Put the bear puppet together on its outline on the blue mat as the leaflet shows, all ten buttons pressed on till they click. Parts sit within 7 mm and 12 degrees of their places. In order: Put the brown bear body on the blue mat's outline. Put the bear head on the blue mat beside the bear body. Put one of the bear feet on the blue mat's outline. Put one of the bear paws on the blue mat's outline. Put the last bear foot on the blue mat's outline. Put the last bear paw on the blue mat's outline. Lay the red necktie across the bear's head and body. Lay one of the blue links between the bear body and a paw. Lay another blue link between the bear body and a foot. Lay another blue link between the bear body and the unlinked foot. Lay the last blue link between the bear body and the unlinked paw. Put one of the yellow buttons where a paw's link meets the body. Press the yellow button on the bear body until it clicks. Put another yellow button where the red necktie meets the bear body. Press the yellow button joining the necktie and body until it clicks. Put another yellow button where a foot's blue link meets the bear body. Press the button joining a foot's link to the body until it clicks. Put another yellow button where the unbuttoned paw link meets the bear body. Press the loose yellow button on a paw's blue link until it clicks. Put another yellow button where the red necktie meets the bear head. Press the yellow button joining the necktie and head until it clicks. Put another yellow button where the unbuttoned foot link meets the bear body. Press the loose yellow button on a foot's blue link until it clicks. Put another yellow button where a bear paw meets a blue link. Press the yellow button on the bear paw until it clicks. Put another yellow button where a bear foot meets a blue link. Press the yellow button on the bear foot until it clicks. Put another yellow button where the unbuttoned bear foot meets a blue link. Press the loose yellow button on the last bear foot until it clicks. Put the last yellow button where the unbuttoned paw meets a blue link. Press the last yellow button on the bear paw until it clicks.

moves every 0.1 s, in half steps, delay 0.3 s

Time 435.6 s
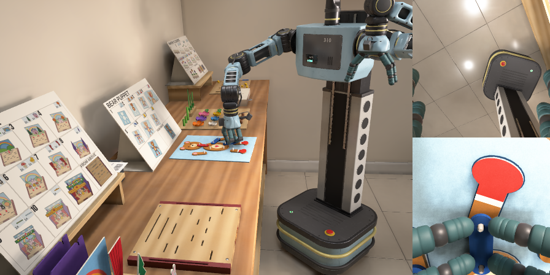C521 R518641581500600500525500403010t519487609i519513609m481513609r481487609e535570654 L628566521500600500423500564112t519566631i519434631m481434631r481566631e697544524

hold
hold
Rt500502499i500496497m500498499r500502499
R499498503t500501500i500499500m500499500r500501500
Rt500498500i500502500m500502500r500498500
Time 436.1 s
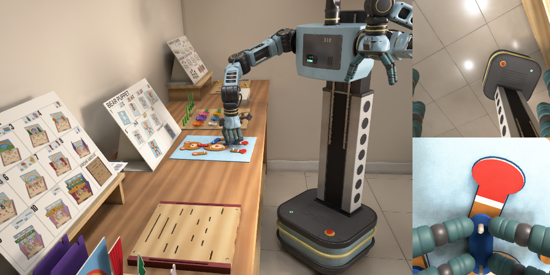C521 R518641581500600500525500403010t519487609i519513609m481513609r481487609e535570654 L628566521500600500423500564112t519566631i519434631m481434631r481566631e697544524

Rt500496500i500504500m500504500r500496500
R501498502t500494500i500506500m500506500r500494500
hold
hold
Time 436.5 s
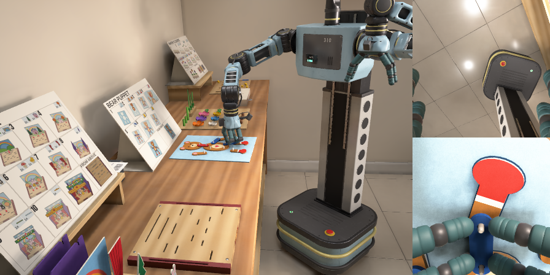C521 R518641581500600500525500403012t519486609i519514609m481514609r481486609e535570654 L628566521500600500423500564112t519566631i519434631m481434631r481566631e697544524

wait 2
R499494503t500499500i500501500m500501500r500499500
R499488503
R501474502i500501500m500501500r500499500
R501460502
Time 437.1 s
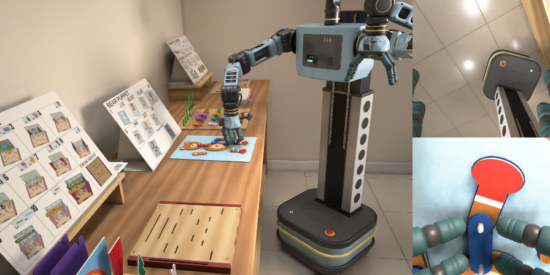C521 R518641581500600500525500403022t519481609i519519609m481519609r481481609e535570654 L628566521500600500423500564112t519566631i519434631m481434631r481566631e697544524

R501448502
R500442504
R500450504
R499462503
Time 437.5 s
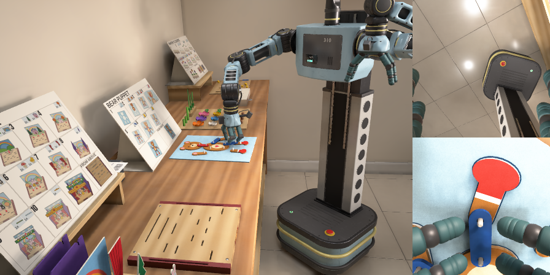C521 R518638581500600500525500403024t519480609i519520609m481520609r481480609e534569655 L628566521500600500423500564112t519566631i519434631m481434631r481566631e697544524

R501480502
hold
hold
hold
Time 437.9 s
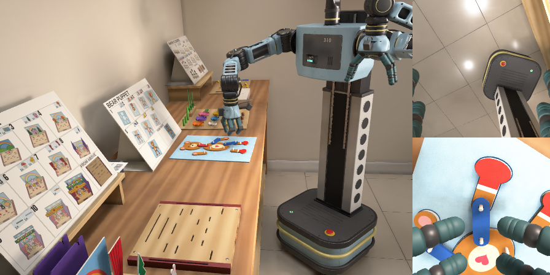C521 R518630581500600500525500403024t519480609i519520609m481520609r481480609e533565656 L628566521500600500423500564112t519566631i519434631m481434631r481566631e697544524

hold
B498499500
B494495500
R500498504 B487488500
B480482500
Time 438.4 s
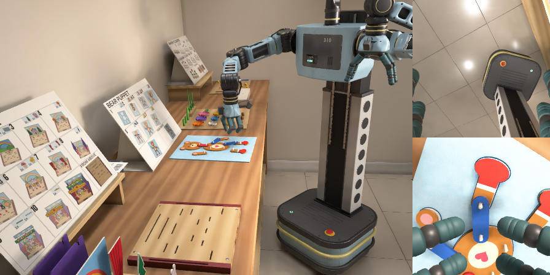C521 R518629581500600500525500403024t519480609i519520609m481520609r481480609e533565656 L628566521500600500423500564112t519566631i519434631m481434631r481566631e697544524

B473476500
B467471500
B461467500
B456463500
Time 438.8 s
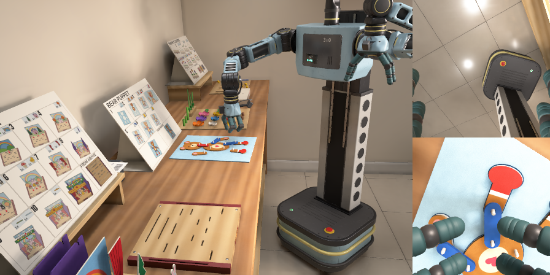C521 R520629587500600501525501403024t519480609i519520609m481520609r481480609e534565663 L629566527500600500423500564112t519566631i519434631m481434631r481566631e698544531

B453459500
B450456500
B448455500
B446454500
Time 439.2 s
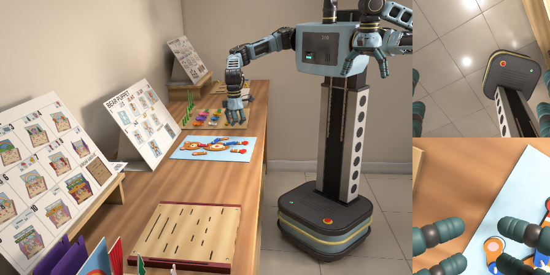C521 R524629608500600501525500403024t519480609i519520609m481520609r481480609e539565683 L634566548500600500423500564112t519566631i519434631m481434631r481566631e703544551

B446453500
B447454499
B449456499
B452458500
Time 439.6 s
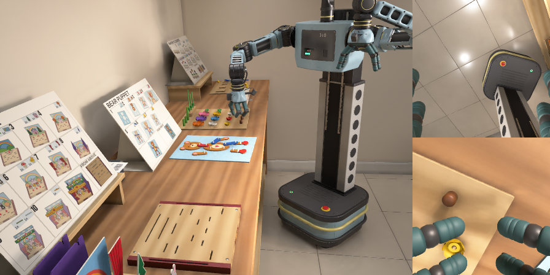C521 R531629637500600500525500403024t519480609i519520609m481520609r481480609e546565711 L640566576500600500423500564112t519566631i519434631m481434631r481566631e709544580

B456461500
B460465500
B465470500
B471475500
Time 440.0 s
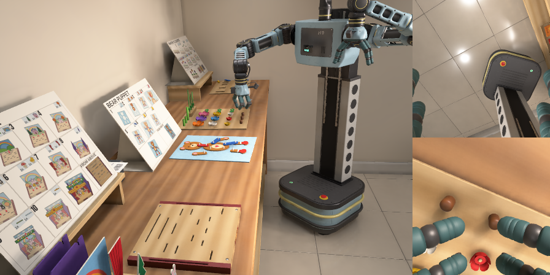C521 R537629665500600500525500403024t519480609i519520609m481520609r481480609e552565739 L647566605500600500423500564112t519566631i519434631m481434631r481566631e716544608

B477480500
B484486500
B491492500
hold
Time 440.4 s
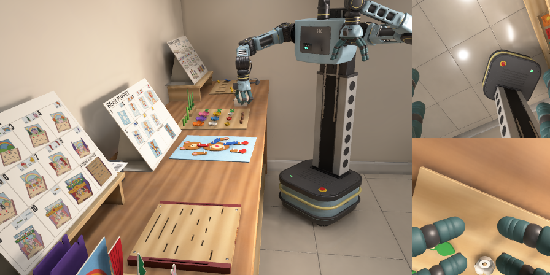C521 R542629685500600500525500403024t519480609i519520609m481520609r481480609e557565759 L651565625500600500423500564112t519566631i519434631m481434631r481566631e720544628

hold
hold
hold
hold
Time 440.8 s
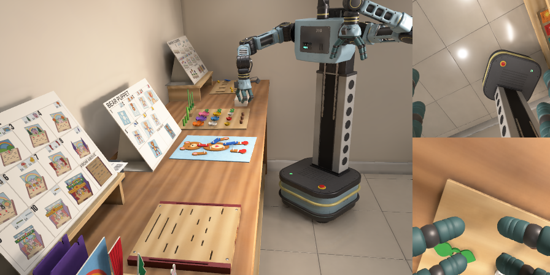C521 R543629691500600500525500403024t519480609i519520609m481520609r481480609e558565765 L652566631500600500423500564112t519566631i519434631m481434631r481566631e721544634

hold
hold
hold
hold
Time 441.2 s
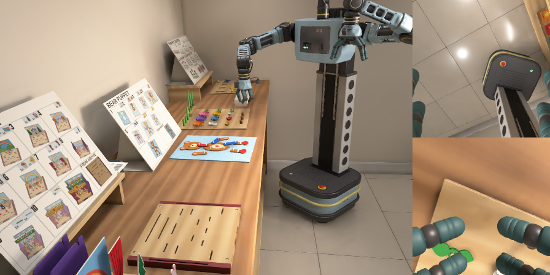C521 R543629690500600500524500403024t519480609i519520609m481520609r481480609e558565765 L653566630500600500423500564112t519566631i519434631m481434631r481566631e722544634

hold
R500494514
R500490529500498500500
R497486554500494500500
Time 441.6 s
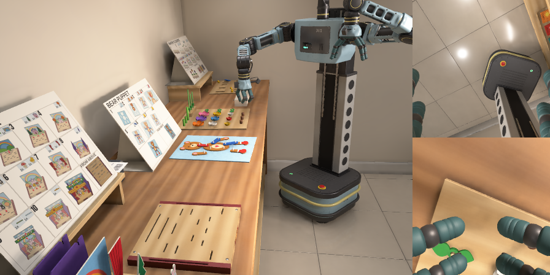C521 R543629690500600500525500403024t519480609i519520609m481520609r481480609e558565765 L652566630500600500423500564112t519566631i519434631m481434631r481566631e721544634

R496484583
R494484620500494500500
R494486649
R492488669499502498500
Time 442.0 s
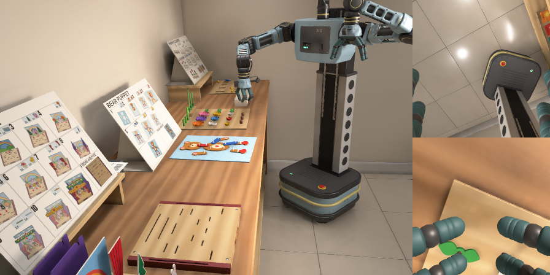C521 R543628694500600500526500403024t519480609i519520609m481520609r481480609e556564769 L653566630500600500423500564112t519566631i519434631m481434631r481566631e721544634

R493490678501508497500
R493490681501514497500
R493492681503520498500
R493492681503528498500
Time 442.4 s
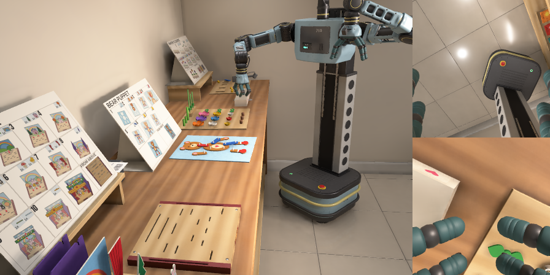C521 R541626715499600499528500404024t519480609i519520609m481520609r481480609e553563791 L652566630500600500423500564112t519566631i519434631m481434631r481566631e722544634

R494494680503534498500
R493494681502540499500
R493494681502546499500
R493492681502552499500
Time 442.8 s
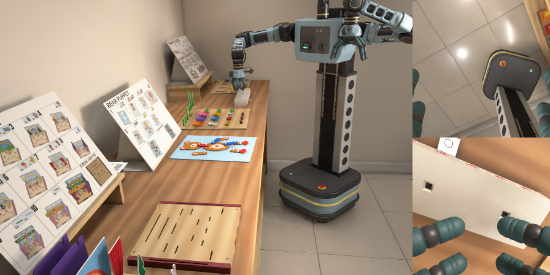C521 R540624743500600499518499402024t519480609i519520609m481520609r481480609e558559817 L652566630500600500423500564112t519566631i519434631m481434631r481566631e721544634

R494492680502556499500
R494492680502560499500e607456581
R493494681502562499500e607462567
R494494680502560499500
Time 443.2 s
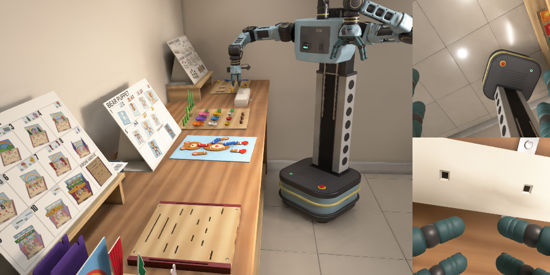C521 R538623772500600499494499400024t519480609i519520609m481520609r481480609e572553839 L652566630500600500423500564112t519566631i519434631m481434631r481566631e721544634

R493494678502558499500
R494494680502550499500
R493492678500544500500e575480523
R493492678501538502500e560486516
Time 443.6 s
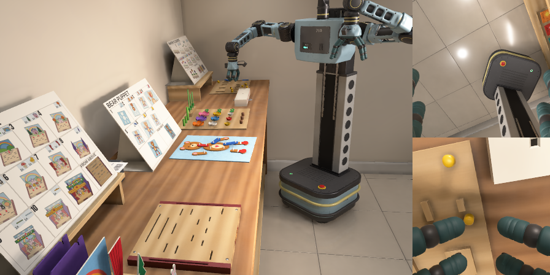C521 R536622800500600499462499408024t519480609i519520609m481520609r481480609e590546851 L652566630500600500423500564112t519566631i519434631m481434631r481566631e721544634

R493492678501536502500e545494511
R493494678503536501500e530496507
R493492678503534501500e512506504
R493494678503534501500
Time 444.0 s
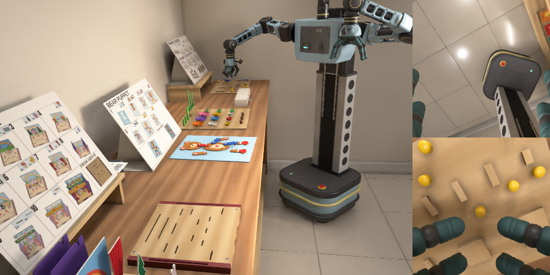C521 R535621829500600499439499421024t519480609i519520609m481520609r481480609e602542856 L652566630500600500423500564112t519566631i519434631m481434631r481566631e721544633

R492494676503532501500
R494502668503526501500
R494514654503518501500
R495542615
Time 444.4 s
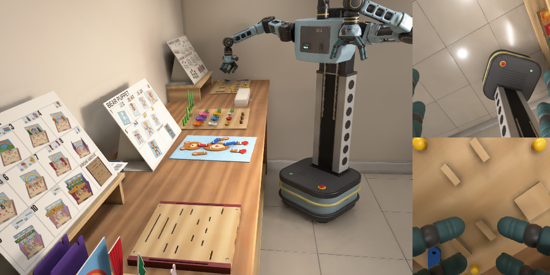C521 R533621858500600499425499434024t519480609i519520609m481520609r481480609e606542856 L652566630500600500423500564112t519566631i519434631m481434631r481566631e721544634

R496564572
R497570533e463532491
R499560513
R499540503
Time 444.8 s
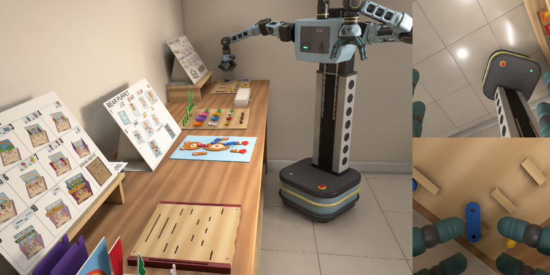C521 R532623883500600498417499444024t519480609i519520609m481520609r481480609e599546855 L652566631500600500423500564112t519566631i519434631m481434631r481566631e721544634

R500522500
hold
hold
hold
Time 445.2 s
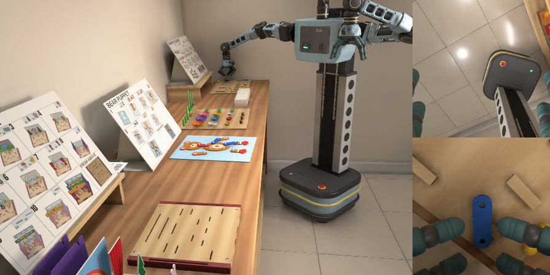C521 R531633887500600499417500444024t519480609i519520609m481520609r481480609e594550853 L652566631500600500423500564112t519566631i519434631m481434631r481566631e721544634

hold
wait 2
R504498495
hold
hold
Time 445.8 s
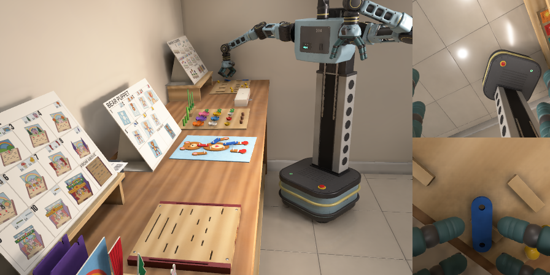C521 R531634887500600500417500444024t519480609i519520609m481520609r481480609e593550853 L652566631500600500423500564112t519566631i519434631m481434631r481566631e721544633

hold
R502498499
hold
hold
R501510502
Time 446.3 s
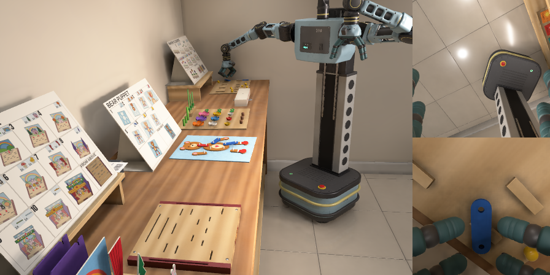C521 R531634887500600500417500444024t519480609i519520609m481520609r481480609e594550853 L652566631500600500423500564112t519566631i519434631m481434631r481566631e721544633

R498520504
R498528504
R497528502
R499524503
R500516500
hold
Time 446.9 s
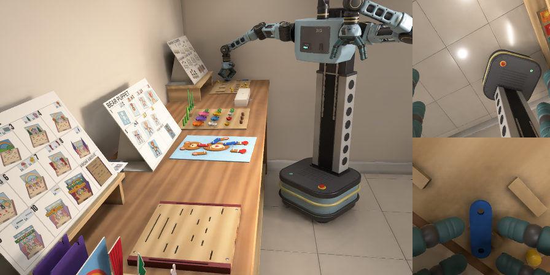C521 R531637887500600500417500444024t519480609i519520609m481520609r481480609e592551852 L652566631500600500423500564112t519566631i519434631m481434631r481566631e721544633

hold
R503500501
hold
hold
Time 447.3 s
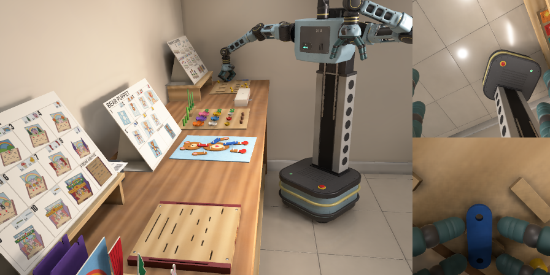C521 R531640887500600500417500444024t519480609i519520609m481520609r481480609e590552851 L652566631500600500423500564112t519566631i519434631m481434631r481566631e721544633

hold
Rt500505500i500495500m500495500r500505500
hold
Rt500505500i500495500m500495500r500505500
Rt500505500i500495500m500495500r500505500
Rt500505500i500495500m500495500r500505500
Rt500501500i500499500m500495500r500505500
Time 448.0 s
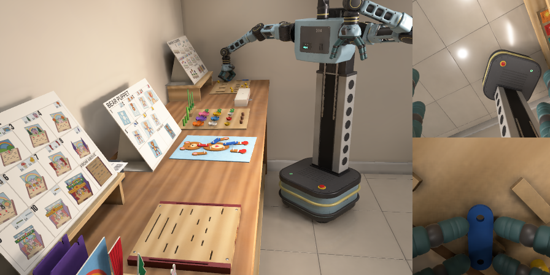C521 R531641887500600500417500444017t519484609i519517609m481517609r481483609e590552851 L652566631500600500423500564112t519566631i519434631m481434631r481566631e721544633

Rt500501499i500499499m500499499r500502499
Rt500502498i500496497m500497497r500503497
Rt500502498
Rt500503498i500495497m500496497r500504497
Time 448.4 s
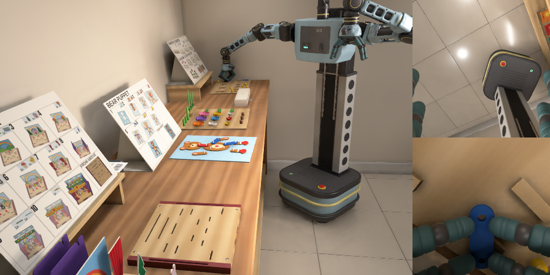C521 R531640887500600500417500444011t519487610i519514609m481513610r481487610e590552851 L652566630500600500423500564112t519566631i519434631m481434631r481566631e721544633

Rm500496498
hold
R502498499r500504498
R502492499
R502484499i500496498
R502474499t500502499m500497499r500503499
R502470499
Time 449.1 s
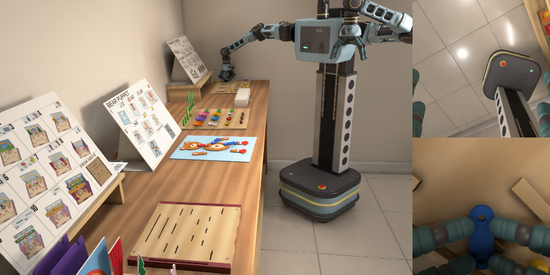C521 R531640887500600500417500444010t519487609i519514609m481514609r481487609e590552851 L652566630500600500423500564112t519566631i519434631m481434631r481566631e721544633

R503468501
Rm500497498
hold
R503494501
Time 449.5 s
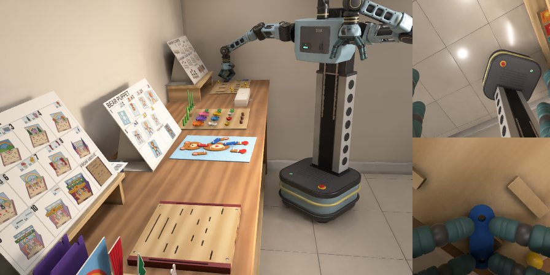C521 R531637887500600500417500444010t519487609i519514609m481514609r481487609e591551852 L652566631500600500423500564112t519566631i519434631m481434631r481566631e721544633

hold
hold
hold
R502484499
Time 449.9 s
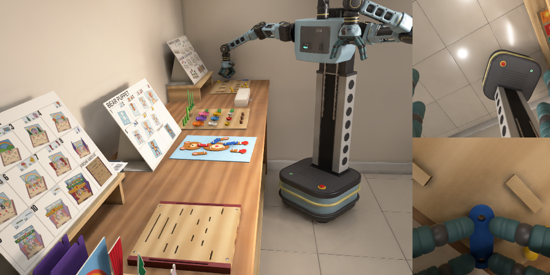C521 R531635887500600500417500444010t519487609i519514609m481513609r481487610e592550853 L652566631500600500423500564112t519566631i519434631m481434631r481566631e721544633

R502470499
R502448492
R502432477500498500500e535482513
R504438440500486500500
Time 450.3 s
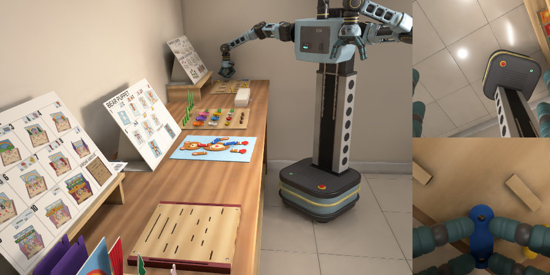C521 R531634887500600500417500444010t519487609i519514609m481513609r481487610e593550853 L652566631500600500423500564112t519566631i519434631m481434631r481566631e721544633

R506454399500470500500t500503498m500496498r500503498
R508474361500444500500i500495497r500504498
R509486340500424500500m500496497e539480508
R508494328497408499500e522490505
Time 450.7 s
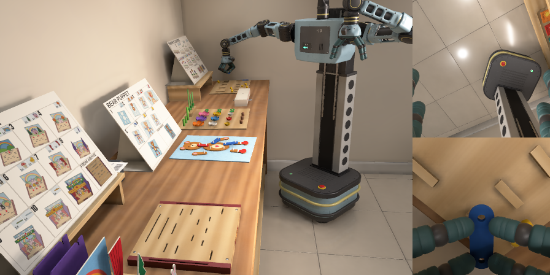C521 R531625882500600500419500441010t519487609i519514609m481513609r481487610e598547855 L652566631500600500423500564112t519566631i519434631m481434631r481566631e721544633

R510498323497402499500e508496502
R510500323497400499500e492500498
R510500323497400499500
R511498324497400499500
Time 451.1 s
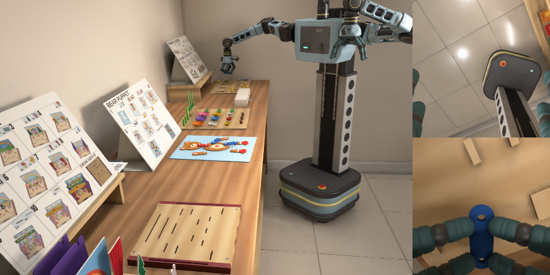C521 R532622857500600501449501414010t519487609i519514609m481513609r481487610e604543856 L652566630500600500423500564112t519566631i519434631m481434631r481566631e721544633

R511500322499398498500
R511500324499398498500
R511500324499398498500
R511500324497400499500
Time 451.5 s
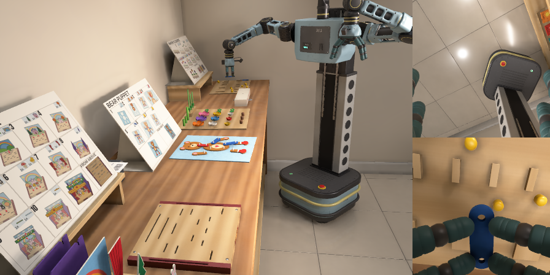C521 R533622829499600501502501400010t519487609i519514609m481513609r481487610e602543856 L652566630500600500423500564112t519566631i519434631m481434631r481566631e721544633

R511500324497400499500
R512500326497400499500
R512500326497400499500
R510500327497402499500
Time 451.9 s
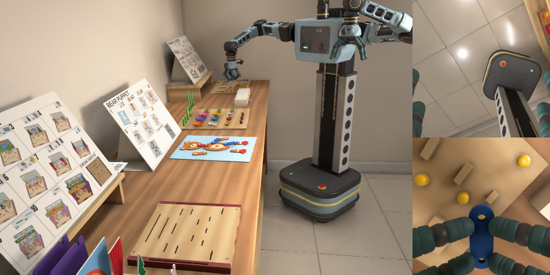C521 R535622801500600501555501417010t519487609i519514609m481513609r481487610e590545851 L652566630500600500423500564112t519566631i519434631m481434631r481566631e721544633

R510500327497402499500e399540398
R510500327498402501500e405534385
R510502327498400501500
R510502327498400501500
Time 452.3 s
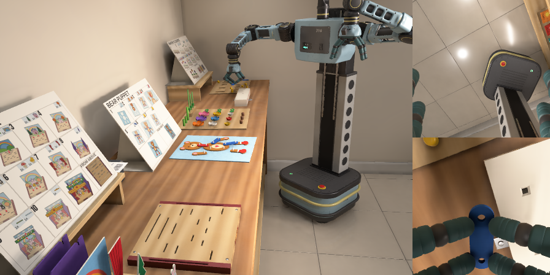C521 R536623773500600501591500459010t519487609i519514609m481513609r481487610e574552840 L652566630500600500423500564112t519566631i519434631m481434631r481566631e721544634

R510504327498402501500
R508504328498402501500
R508506328498402501500
R508508328497404502500
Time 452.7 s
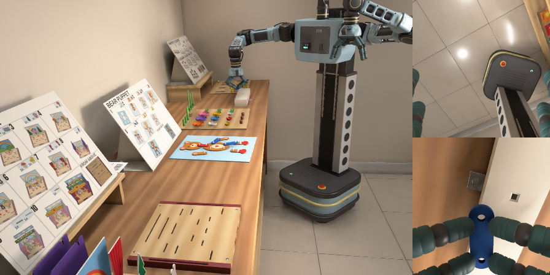C521 R538623745501600501599499513010t519487609i519514609m481513609r481487610e559557820 L652566630500600500423500564112t519566631i519434631m481434631r481566631e721544634

R511510332497410502500
R509512347497430502500
R507514367497454502500
R504514400497476502500
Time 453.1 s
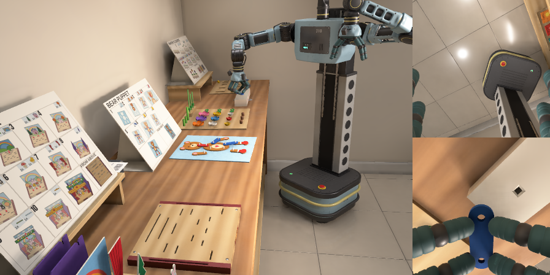C521 R539624717501600501578498563010t519487609i519513609m481513609r481487610e553561795 L652566630500600500423500564112t519566631i519434631m481434631r481566631e721544634

R502512430
R500508460
R500506481
R498502494i500496497m500497498r500503498
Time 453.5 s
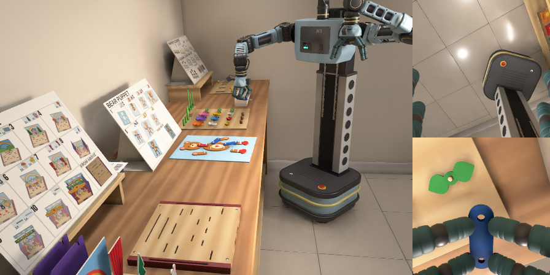C521 R540627696501600501558498581010t519487609i519513609m481513609r481487610e555563771 L653566630500600500423500564112t519566631i519434631m481434631r481566631e721544634

Ri500497498m500497499
hold
Rt500502499
hold
